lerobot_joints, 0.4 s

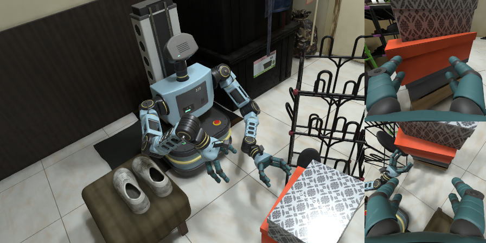R joints 88 28 -36 62 73 -108 88, 611 -211 525, 30 39 -87, 54 -82 -19, 102, tips 19 -59 131, 19 59 131, -19 59 131, -19 -59 131. L joints 34 17 -53 90 139 40 -20, 657 26 304, 98 -21 -2, -21 -97 -10, 90, tips 19 53 132, 19 -53 132, -19 -52 132, -19 53 132. Torso joints 15. Camera 1122 -607 1260, -70 36 -62, 56 81 -17
{"right_j1.pos": 88.1, "right_j2.pos": 28.1, "right_j3.pos": -35.6, "right_j4.pos": 62.4, "right_j5.pos": 72.7, "right_j6.pos": -108.2, "right_j7.pos": 87.6, "right_grip.pos": 91, "right_thumb_x.pos": 18.6, "right_thumb_y.pos": -58.9, "right_thumb_z.pos": 131.2, "right_index_x.pos": 18.6, "right_index_y.pos": 59.1, "right_index_z.pos": 131.3, "right_middle_x.pos": -18.6, "right_middle_y.pos": 59.1, "right_middle_z.pos": 131.5, "right_ring_x.pos": -18.6, "right_ring_y.pos": -59.0, "right_ring_z.pos": 130.9, "left_j1.pos": 34.1, "left_j2.pos": 17.4, "left_j3.pos": -53.3, "left_j4.pos": 90.0, "left_j5.pos": 138.5, "left_j6.pos": 39.6, "left_j7.pos": -19.8, "left_grip.pos": 81, "left_thumb_x.pos": 18.6, "left_thumb_y.pos": 53.3, "left_thumb_z.pos": 131.7, "left_index_x.pos": 18.6, "left_index_y.pos": -53.0, "left_index_z.pos": 132.3, "left_middle_x.pos": -18.6, "left_middle_y.pos": -52.2, "left_middle_z.pos": 132.2, "left_ring_x.pos": -18.6, "left_ring_y.pos": 52.6, "left_ring_z.pos": 132.2, "t1.pos": 15.1}

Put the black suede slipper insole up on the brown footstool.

{"right_j1.pos": 88.0, "right_j2.pos": 28.1, "right_j3.pos": -35.6, "right_j4.pos": 62.5, "right_j5.pos": 72.7, "right_j6.pos": -108.2, "right_j7.pos": 87.6, "right_grip.pos": 91, "right_thumb_x.pos": 18.6, "right_thumb_y.pos": -59.5, "right_thumb_z.pos": 131.4, "right_index_x.pos": 18.6, "right_index_y.pos": 59.1, "right_index_z.pos": 131.2, "right_middle_x.pos": -18.6, "right_middle_y.pos": 59.2, "right_middle_z.pos": 131.4, "right_ring_x.pos": -18.6, "right_ring_y.pos": -58.7, "right_ring_z.pos": 131.0, "left_j1.pos": 39.8, "left_j2.pos": 2.0, "left_j3.pos": -50.7, "left_j4.pos": 80.0, "left_j5.pos": 129.8, "left_j6.pos": 59.5, "left_j7.pos": -20.6, "left_grip.pos": 84, "left_thumb_x.pos": 18.6, "left_thumb_y.pos": 54.5, "left_thumb_z.pos": 131.2, "left_index_x.pos": 18.6, "left_index_y.pos": -55.2, "left_index_z.pos": 131.4, "left_middle_x.pos": -18.6, "left_middle_y.pos": -54.9, "left_middle_z.pos": 131.2, "left_ring_x.pos": -18.6, "left_ring_y.pos": 54.7, "left_ring_z.pos": 131.3, "t1.pos": 15.1}
